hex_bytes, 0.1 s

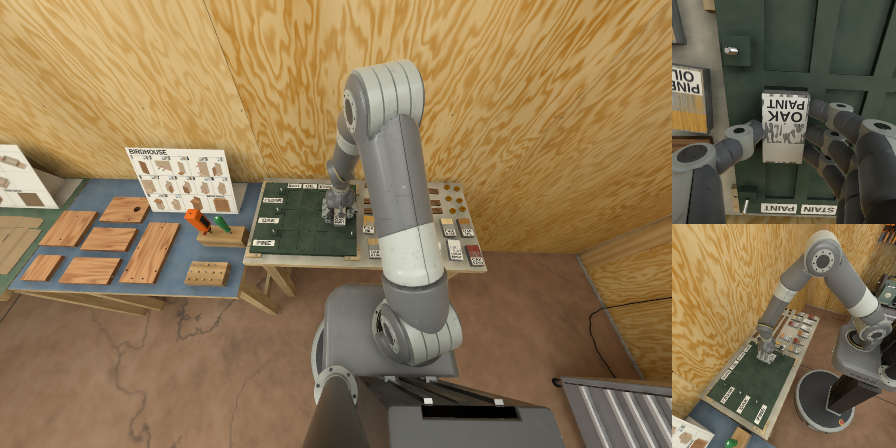R 17 820 519, 0 100 0, -100 0 3, 45, tips 0 -35 175, 30 33 178, 0 33 178, -30 34 178. Base. Camera 879, 0 87 50, 100 0 0

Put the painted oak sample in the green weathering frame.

7F780181F800800800CE5800800800800800800800800800800800800800800800
